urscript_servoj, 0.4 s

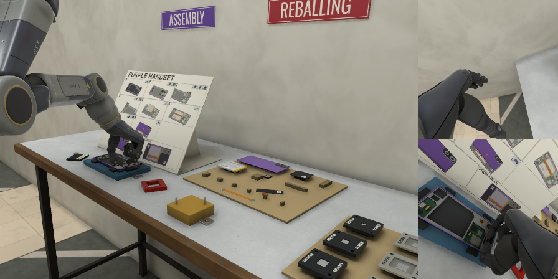R joints -23 -33 9 118 -17 -63 43, 291 -224 25, -11 1 -99, 92 -38 -11, 4, tips 18 33 106, 18 59 108, 7 45 63, -10 42 56, -22 42 51. L joints 60 91 -54 101 75 -96 35, 493 279 445, 0 0 -100, -100 0 0, 96, tips 15 12 123, 21 -106 124, 4 -106 125, -13 -107 122, -28 -104 102. Torso joints 670. Base. Camera -424 -785 335, 89 38 -25, 40 -92 1
servoj([-0.3954, -0.5745, 0.1520, 2.0567, -0.3029, -1.0924, 0.7506]) # right
rq_move(244) # right
set_thumb([0.018, 0.033, 0.106]) # right
set_index([0.018, 0.059, 0.108]) # right
set_middle([0.007, 0.045, 0.063]) # right
set_ring([-0.010, 0.042, 0.056]) # right
set_little([-0.022, 0.042, 0.051]) # right
servoj([1.0559, 1.5897, -0.9404, 1.7651, 1.3023, -1.6758, 0.6091]) # left
rq_move(0) # left
set_thumb([0.015, 0.012, 0.123]) # left
set_index([0.021, -0.106, 0.124]) # left
set_middle([0.004, -0.106, 0.125]) # left
set_ring([-0.013, -0.107, 0.122]) # left
set_little([-0.028, -0.104, 0.102]) # left
set_torso([0.670])
set_base([0.000, 0.000, 0.0000])

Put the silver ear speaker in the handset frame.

servoj([-0.3899, -0.5768, 0.1529, 2.0345, -0.2987, -1.0630, 0.7624]) # right
rq_move(255) # right
set_thumb([0.018, 0.037, 0.104]) # right
set_index([0.019, 0.054, 0.106]) # right
set_base([0.000, 0.000, 0.0001])
